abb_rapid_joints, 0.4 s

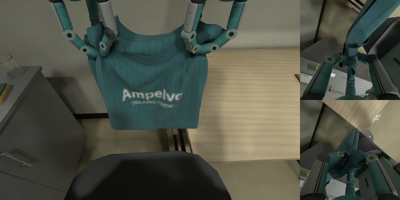R joints 121 29 -72 107 -109 143 29, 356 -114 385, 0 0 -100, -100 -8 0, 2, tips 0 -15 144, 6 5 141, -4 4 141. L joints 131 26 -89 102 -92 124 -83, 368 84 384, 0 0 -100, -51 -86 0, 6, tips 0 10 147, 6 -10 147, -10 -2 147. Torso joints 307. Base. Head -3 50. Camera 102 -4 537, 64 -3 -77, -5 -100 0
T_ROB_R: MoveAbsJ [120.8,28.8,-72.4,106.7,-108.9,142.6,28.7], vmax, fine, tool0;
T_ROB_R: g_MoveTo 2.3;
T_ROB_R: Set_thumb [0.0,-14.7,143.9];
T_ROB_R: Set_index [5.9,4.5,141.5];
T_ROB_R: Set_middle [-3.6,3.9,140.5];
T_ROB_L: MoveAbsJ [131.3,25.6,-88.8,102.5,-92.2,123.6,-83.1], vmax, fine, tool0;
T_ROB_L: g_MoveTo 5.6;
T_ROB_L: Set_thumb [0.0,10.4,146.9];
T_ROB_L: Set_index [5.6,-9.9,146.7];
T_ROB_L: Set_middle [-10.3,-2.3,147.2];
Set_torso [306.6];
Set_base [0.0,0.0,0.0];
Set_head [-3.0,50.0];

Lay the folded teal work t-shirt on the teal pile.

T_ROB_R: MoveAbsJ [119.7,26.4,-69.2,108.0,-108.6,143.4,40.2], vmax, fine, tool0;
T_ROB_R: g_MoveTo 24.0;
T_ROB_R: Set_thumb [0.0,11.9,126.4];
T_ROB_R: Set_index [-21.0,-12.1,117.1];
T_ROB_R: Set_middle [21.3,-12.2,116.7];
T_ROB_L: MoveAbsJ [131.7,26.9,-90.5,101.4,-93.2,124.2,-93.5], vmax, fine, tool0;
T_ROB_L: g_MoveTo 45.0;
T_ROB_L: Set_thumb [0.0,-22.7,122.6];
T_ROB_L: Set_index [-29.1,16.8,108.5];
T_ROB_L: Set_middle [30.0,17.2,108.0];
Set_base [0.0,0.1,0.0];
Set_head [-2.9,50.0];
